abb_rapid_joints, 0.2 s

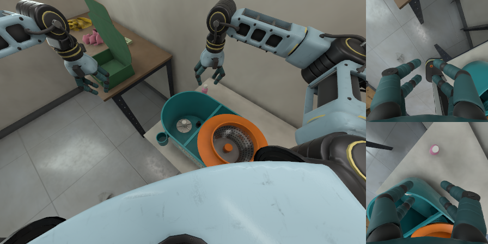R joints 90 54 -84 100 -89 96 -32, 488 -242 231, 0 0 -100, -21 -98 0, 51, tips 19 -34 131, 19 34 131, -19 34 131, -19 -34 131. L joints 112 35 -113 80 -71 83 -50, 549 195 250, 0 0 -100, -1 -100 0, 22, tips 19 19 131, 19 -19 131, -19 -19 131, -19 19 131. Torso joints 714. Base. Camera 118 -19 613, 45 -14 -88, -29 -96 0
T_ROB_R: MoveAbsJ [90.1,53.9,-84.4,100.1,-88.8,95.6,-31.5], vmax, fine, tool0;
T_ROB_R: g_MoveTo 51.1;
T_ROB_R: Set_thumb [19.0,-33.5,131.3];
T_ROB_R: Set_index [18.6,33.8,131.4];
T_ROB_R: Set_middle [-18.6,33.8,130.8];
T_ROB_R: Set_ring [-18.6,-33.8,131.0];
T_ROB_L: MoveAbsJ [111.7,35.1,-113.1,80.2,-70.9,83.1,-50.2], vmax, fine, tool0;
T_ROB_L: g_MoveTo 22.0;
T_ROB_L: Set_thumb [18.7,19.3,130.9];
T_ROB_L: Set_index [18.6,-18.9,130.6];
T_ROB_L: Set_middle [-18.6,-18.7,130.8];
T_ROB_L: Set_ring [-18.6,19.0,130.7];
Set_torso [714.3];
Set_base [0.0,0.0,0.0];

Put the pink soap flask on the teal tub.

T_ROB_R: MoveAbsJ [90.2,54.2,-84.3,100.5,-88.8,95.6,-31.4], vmax, fine, tool0;
T_ROB_R: g_MoveTo 51.4;
T_ROB_R: Set_thumb [19.0,-33.7,131.3];
T_ROB_R: Set_index [18.6,34.1,131.4];
T_ROB_R: Set_middle [-18.6,34.0,130.8];
T_ROB_R: Set_ring [-18.6,-34.1,131.0];
T_ROB_L: MoveAbsJ [111.9,35.3,-113.1,80.7,-70.9,83.0,-50.0], vmax, fine, tool0;
T_ROB_L: g_MoveTo 22.3;
T_ROB_L: Set_index [18.6,-19.8,130.9];
T_ROB_L: Set_middle [-18.6,-18.8,130.7];
T_ROB_L: Set_ring [-18.6,18.9,130.4];
